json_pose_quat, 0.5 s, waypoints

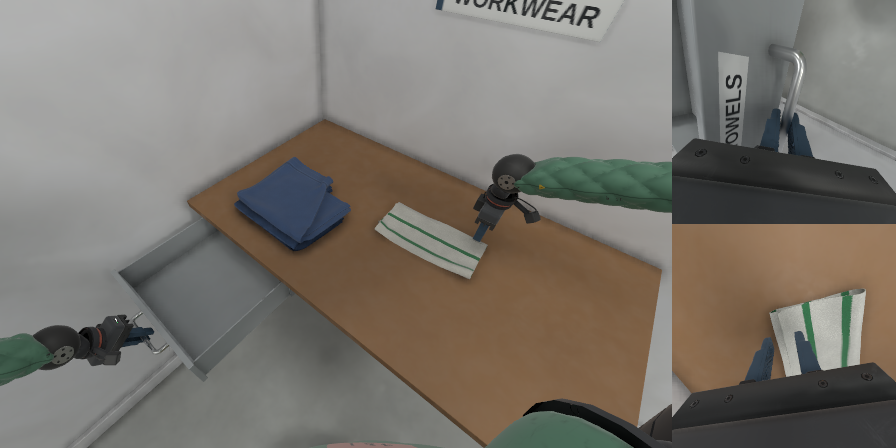R 608 -508 862, 0 0 -100, -67 74 0, 30. L 550 437 691, 38 -45 -81, -52 62 -59, 12. Base. Head -10 48. Camera 137 -14 1513, 66 -12 -75, -17 -98 0
{"right": {"position": [0.608, -0.508, 0.862], "rotation": [0.002, -0.359, 0.933, 0.001], "gripper": 0.030}, "left": {"position": [0.550, 0.437, 0.691], "rotation": [0.104, -0.326, 0.894, -0.290], "gripper": 0.012}, "base": [0.000, 0.000, 0.000], "head": [-0.175, 0.836]}

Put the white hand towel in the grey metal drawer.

{"left": {"position": [0.549, 0.438, 0.691], "rotation": [0.106, -0.321, 0.895, -0.292], "gripper": 0.032}}
